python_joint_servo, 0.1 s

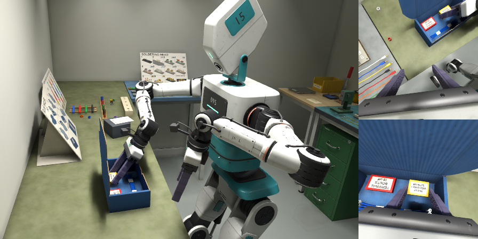R joints 82 26 -101 107 44 -78 93, 536 -82 846, 56 -3 -83, -6 -100 0, 68. L joints 96 75 -83 131 95 -84 27, 383 255 981, 21 -17 -96, -49 -87 5, 95. Torso joints 343. Base. Camera 732 1060 1564, -36 -86 -36, -93 36 6
right.servo_j([1.439, 0.461, -1.766, 1.867, 0.770, -1.358, 1.628])
right.gripper.move(0.068)
left.servo_j([1.680, 1.311, -1.447, 2.281, 1.661, -1.461, 0.474])
left.gripper.move(0.095)
torso.move(0.343)
base.move(0.000, 0.000, 0.000)

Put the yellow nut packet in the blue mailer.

right.servo_j([1.427, 0.460, -1.770, 1.861, 0.757, -1.350, 1.630])
right.gripper.move(0.062)
